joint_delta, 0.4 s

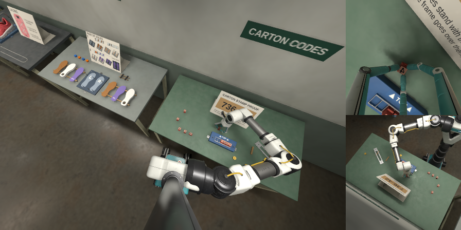R joints 65 66 -86 100 -104 72 -57, 452 -324 28, 1 0 -100, 3 -100 0, 22, tips 0 -18 199, 15 8 200, -16 9 199. Torso joints 421. Base. Camera 39 4 1121, 37 10 -93, 24 -97 -1

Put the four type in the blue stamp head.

R505503503506503507502482t500510497i487493495m513493496 B500500500
